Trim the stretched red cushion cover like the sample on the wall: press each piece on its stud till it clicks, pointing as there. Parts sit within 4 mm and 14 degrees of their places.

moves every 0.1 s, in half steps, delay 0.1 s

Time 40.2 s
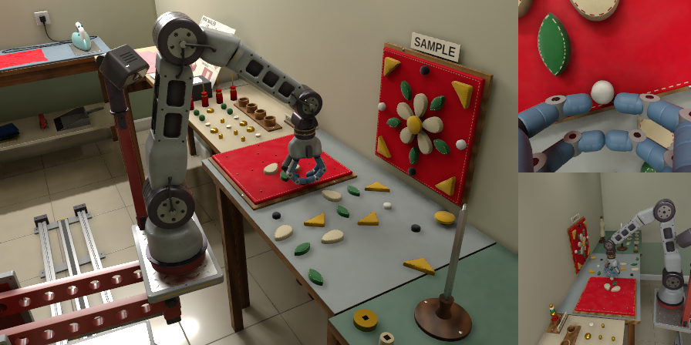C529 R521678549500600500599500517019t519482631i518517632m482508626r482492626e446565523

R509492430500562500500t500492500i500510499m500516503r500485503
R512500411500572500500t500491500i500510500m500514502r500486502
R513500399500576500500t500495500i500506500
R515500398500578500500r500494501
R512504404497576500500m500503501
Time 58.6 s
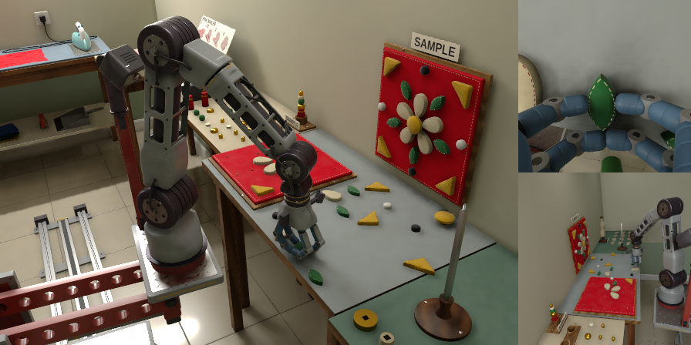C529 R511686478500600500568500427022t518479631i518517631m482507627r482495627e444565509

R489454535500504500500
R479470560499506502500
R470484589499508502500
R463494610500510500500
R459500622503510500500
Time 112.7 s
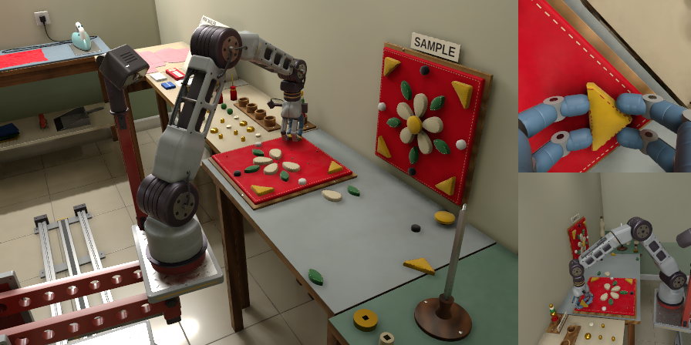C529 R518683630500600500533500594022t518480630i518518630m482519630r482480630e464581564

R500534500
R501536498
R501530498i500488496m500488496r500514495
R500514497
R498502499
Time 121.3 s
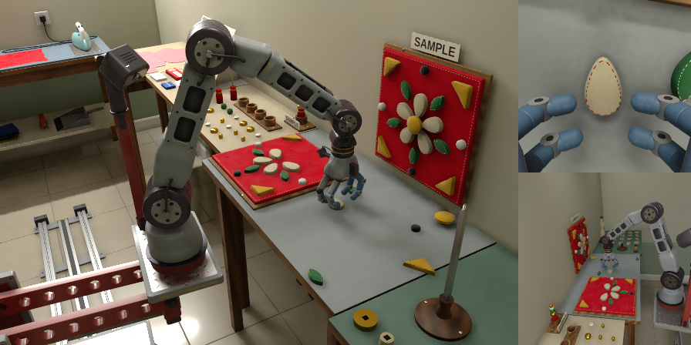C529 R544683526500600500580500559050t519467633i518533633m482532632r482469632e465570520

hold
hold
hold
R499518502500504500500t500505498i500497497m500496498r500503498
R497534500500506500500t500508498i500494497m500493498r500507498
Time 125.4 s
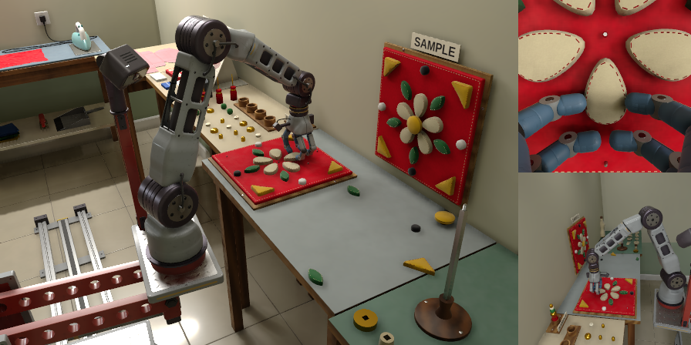C529 R521682595500600500455500589034t519476632i518526631m482512626r482488626e459571543

R500528500
R500522500
R500506500498500499500
R500492500
R500490500
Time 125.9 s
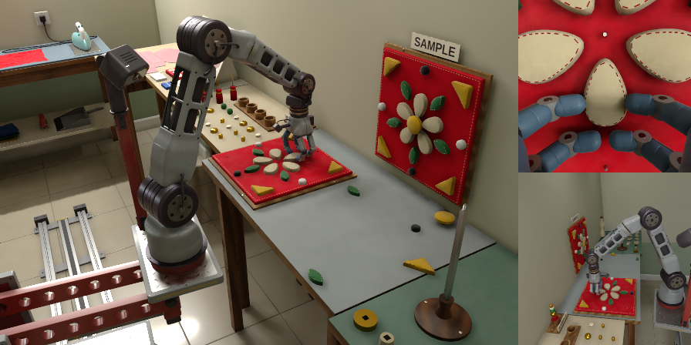C529 R521683595500600500455500589035t519476631i518526630m482512626r482488626e459572544

hold
hold
R500498500t500508496i500488495
R500500500t500503498i500496498
R500490500t500499500i500501500
R501478498m500501500r500499500
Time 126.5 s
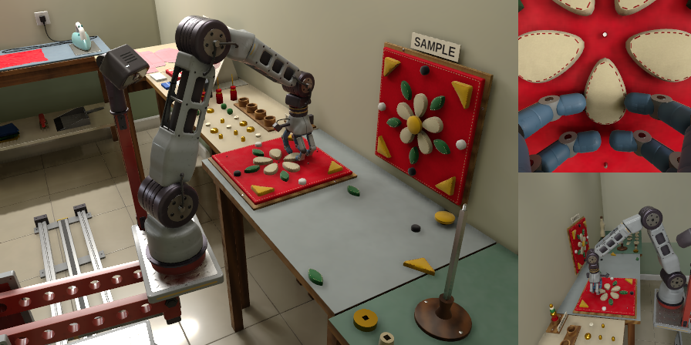C529 R521682595500600500455500589034t519476632i518526632m482512626r482488626e459571544

R509468489500510500500t500498500i500502500m500502500r500498500
R519468474499526502500t500497500i500504500m500510503r500490503
R536478450500548500500t500495499i500507501m500514504r500486504
R553492427500566500500m500513503r500486503
R567500407500578500500t500498499i500503499m500509502r500491502
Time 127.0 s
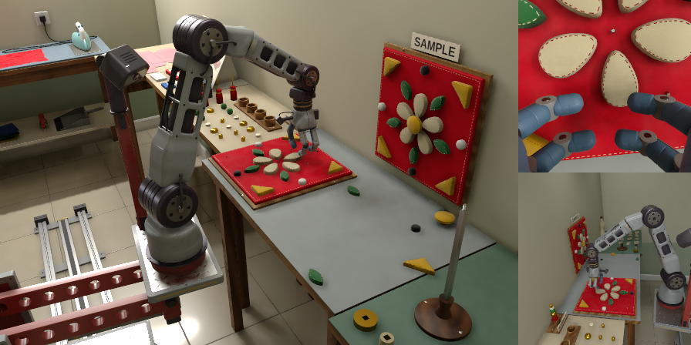C529 R525675590500600500473500596041t519473632i518530632m482519628r482481628e458570540

R576502396500582500500i500499498
R578500390500584500500
R578500390498584499500i500497499
R577502392498582499500i500497500
R571504398498580499500
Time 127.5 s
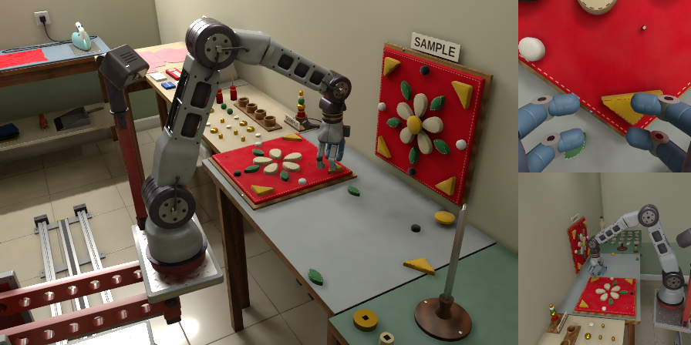C529 R545675562500600501547500589044t519471631i518531630m482528630r482472630e466571532

R559516416498572499500
R544528440498558499500
R525532466498534499500
R511528483498516499500
R504518495
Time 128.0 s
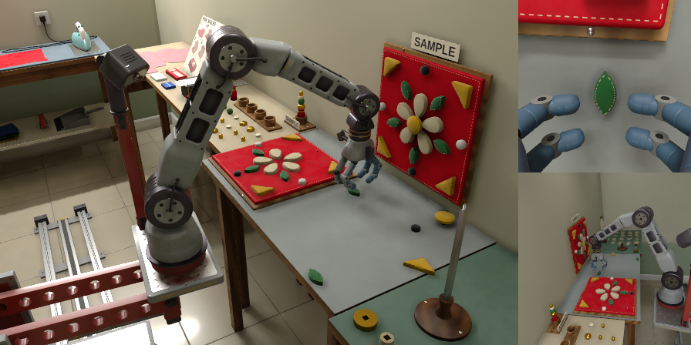C529 R559680543500600500587500549042t519471631i518529631m482528630r482472630e476576527

R500506500500500500500
hold
hold
R500518500t499502500i500498500m500499500r500501500
R500534500t499506500i500495500m500495500r500505500
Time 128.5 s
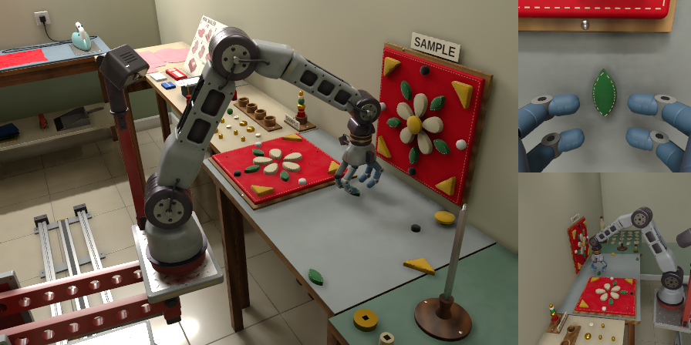C529 R559682542500600500588500547042t519471631i518529631m482528630r482472630e477576527

R500532500t500509500i500492500m500492500r500508500
R500518500t500510500i500490500m500489500r500511500
Rt500509500i500489500m500488500r500511500
Rt500506500i500495500m500495500r500505500
Rt500494499i500501499m500495500r500505500
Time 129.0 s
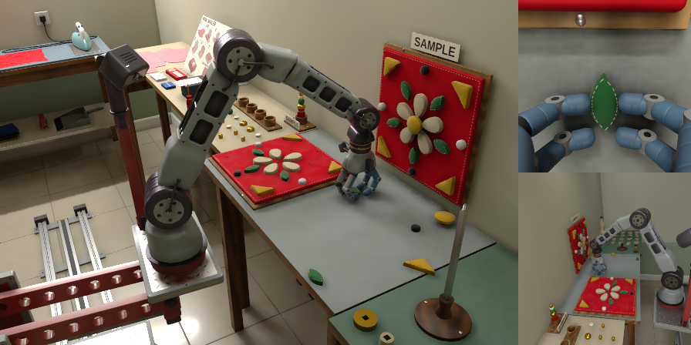C529 R559688542500600500588500547023t518481631i518520632m482516630r482484630e480578527

Rt500497498i500495497m500498499r500502499
Rt500501497i500490495m500494496r500506496
Rt500509497i500485494m500489494r500511494
Rt500509497m500490495
Rt500510496i500486494m500492497r500508497
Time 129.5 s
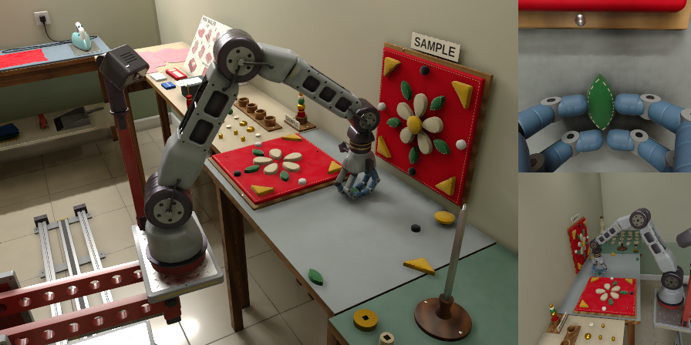C529 R559688542500600500588500547022t518478630i518516630m482509627r482491627e480578527

Rt500510496
hold
hold
hold
R500488500
R500472500
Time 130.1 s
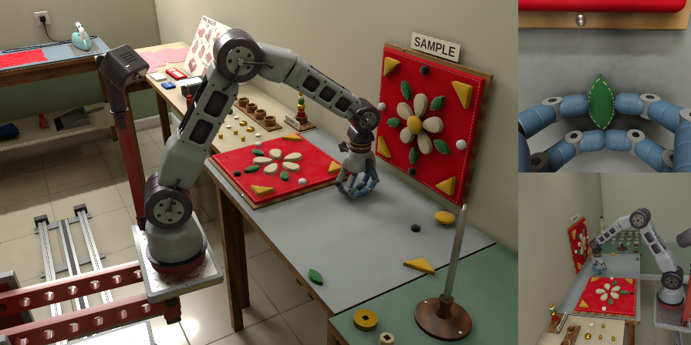C529 R559688542500600500588500547022t518479631i518517631m482506627r482494627e480578527

R496454505500498500500
R491446514500492500500
R476454535500476500500
R461470559500458500500
R444484586500444500500
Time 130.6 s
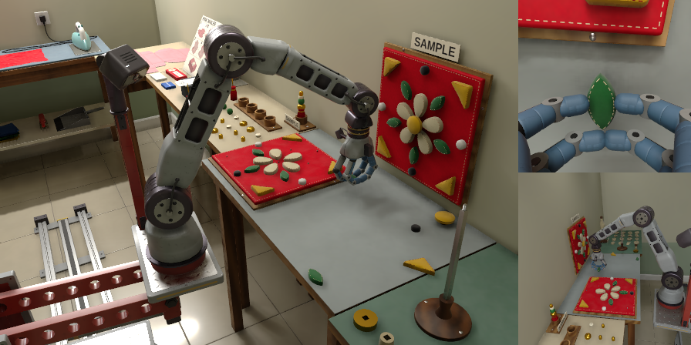C529 R556677546500600500584500554021t518479631i518517631m482506627r482494627e474574527

R428494606500436500500
R423500615500432500500
R424502611500432500500
R437504591500442503500
R455506567500454503500
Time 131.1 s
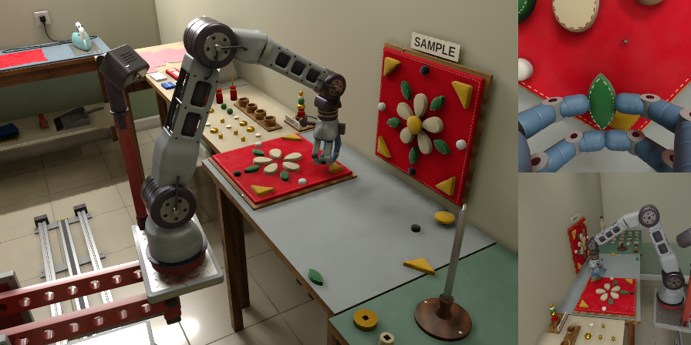C529 R538675573501600499540500592021t518479631i518517631m482506627r482494627e463571535

R474512538502470501500
R487514518502486501500
hold
hold
hold
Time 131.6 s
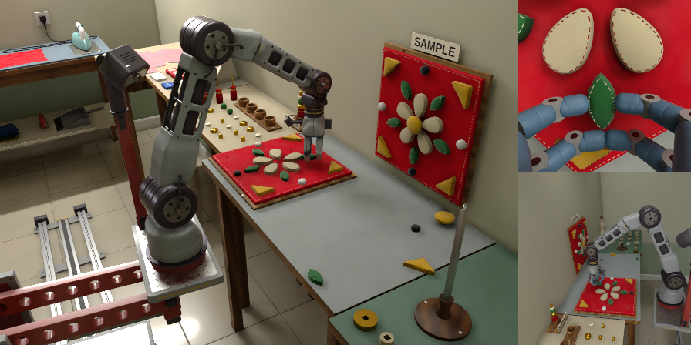C529 R531678583500600499517501599021t518479631i518517631m482506627r482494627e461571539

hold
R500512500501502498500
R499524502501506498500
R499524502
R499520502
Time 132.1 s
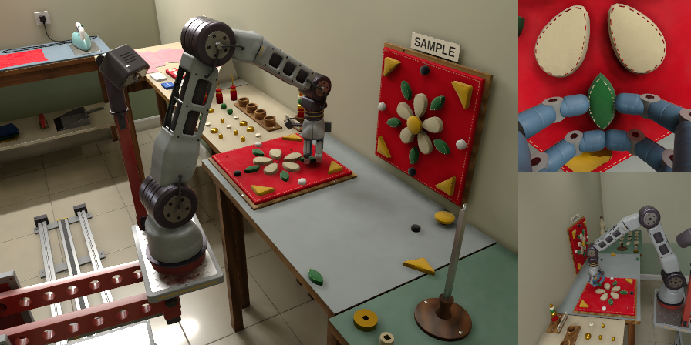C529 R531681583500600500520500598021t518479631i518517631m482506627r482494627e462571539

R500526500
R500532500
R500526500
R500518500
R500502500
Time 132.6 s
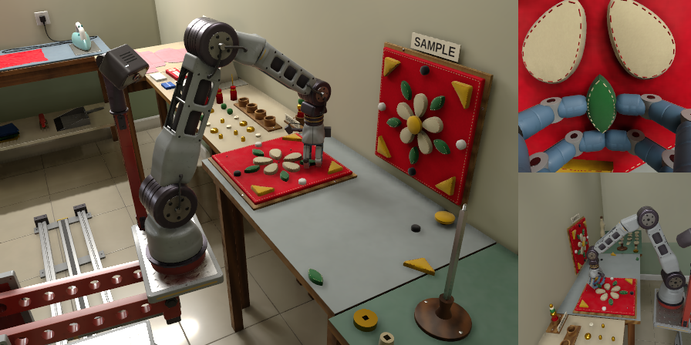C529 R531685583500600501520499598022t518479629i518517629m482506627r482494627e464572540

R500488500
R500486500
hold
hold
hold
R502500501t500505497i500492496m500497499r500503499
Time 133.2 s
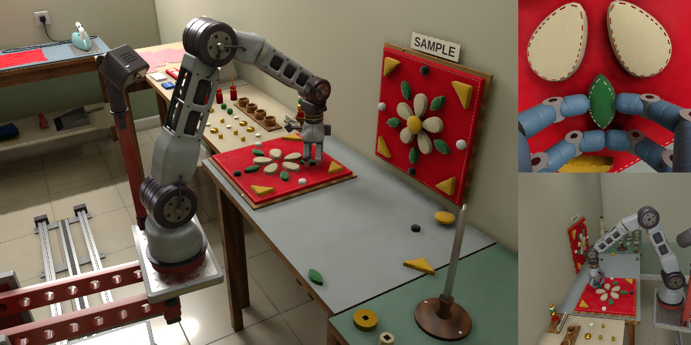C529 R531683583500600500520500598021t518479631i518517631m482506627r482494627e463572540

Rt500500499i500499500m500499500r500501500
R502490501t500499500i500501500m500501500r500499500
R501478498
R507466488t500499500i500502500m500501499r500499499
R518464476500498500500t500498500i500504500m500508502r500492502
R535476451t500496500i500507500m500513503r500487503
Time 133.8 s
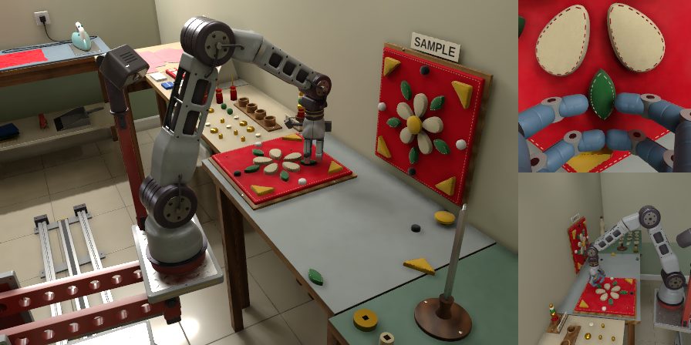C529 R532679582500600500520500598023t518478631i518517631m482507627r482492627e462571538

R552492428499496502500t500496500i500507499m500515503r500485503
R565500409499496502500t500498500
R573502399500496500500t500501500i500502500m500506501r500494501
R575500394500496500500
R575500394498496499500
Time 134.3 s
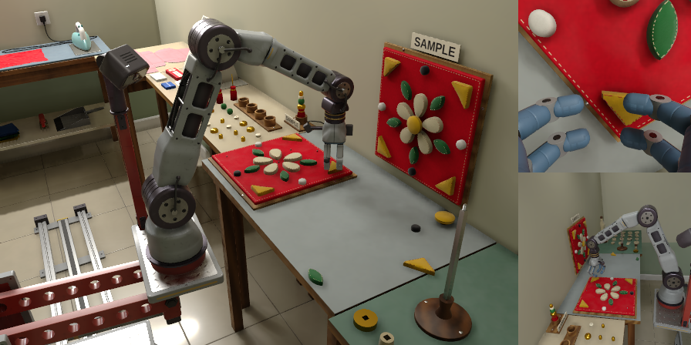C529 R544676565500600500517500599035t518474631i518525631m482522630r482477630e467572532

R575502394498496499500
R575500394498496499500
R577500395498496499500
R577500395498496499500
R577502395500496500500
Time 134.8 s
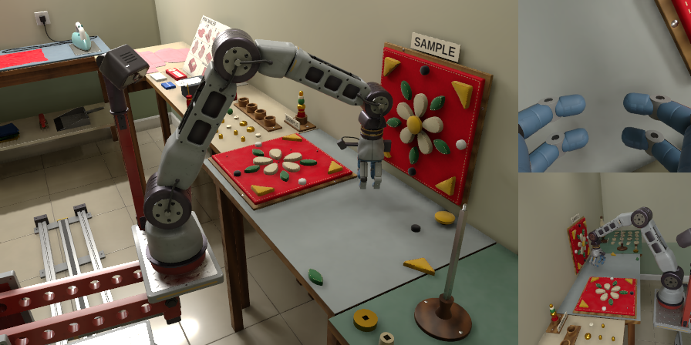C529 R567675534500600500512500599033t518476631i518525631m482524630r482476630e480578523

R575502394500496500500
R574502398498496499500
R570502403498494499500
R558514421
R541528441498498499500
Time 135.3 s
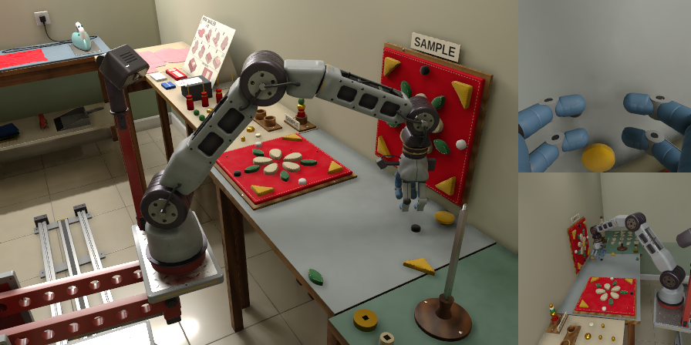C529 R587676506500600501508499600033t518476631i518525631m482524630r482476630e497589512

R524532468498498499500
R510528485
R503516497
hold
hold
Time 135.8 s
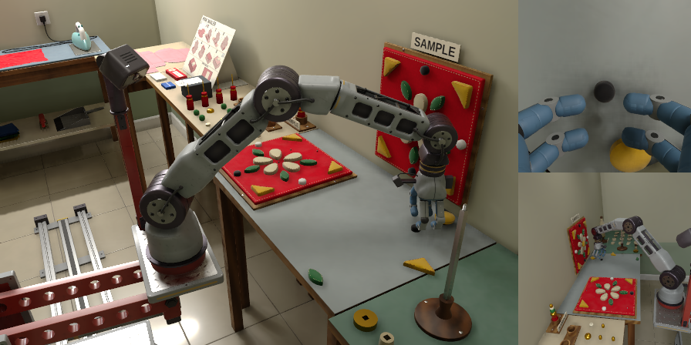C529 R593682497500600500507500600033t518476631i518525631m482524630r482476630e503595508

R502520501t500504499i500498499m500498500r500501500
R502536501t500508499i500494499m500495500r500505500
R499534502t500510500i500491500m500492500r500508500
R499516502t500509500i500489500m500490500r500511500
Rt500498499i500499499m500498499r500502499
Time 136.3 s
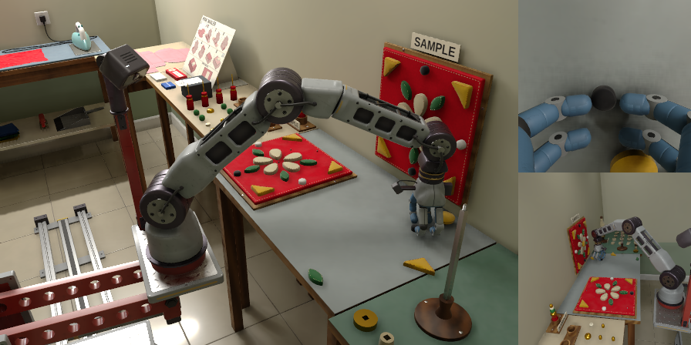C529 R594688497500600500507500600021t518483630i518520630m482520630r482480630e504597508

R500504500t500499498i500496497m500498498r500502498
hold
Rt500503500i500495499m500496499r500503499
Rt500503500
hold
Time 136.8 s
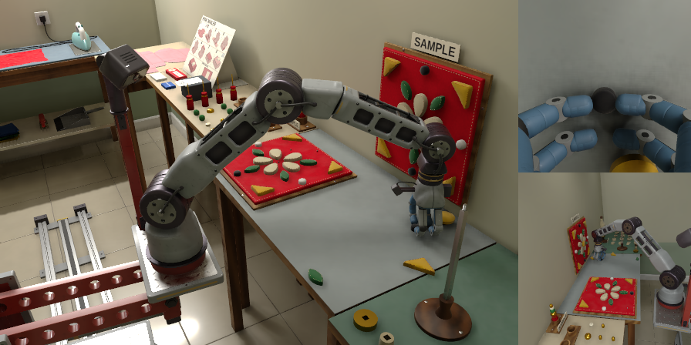C529 R593688497500600500507500600019t518483629i518518629m482515629r482485629e504597508

R500500500
R500490500
R500474500
R499454504t500505499i500494498m500498500r500502500
R494444513t500505498i500493497m500497499r500503499
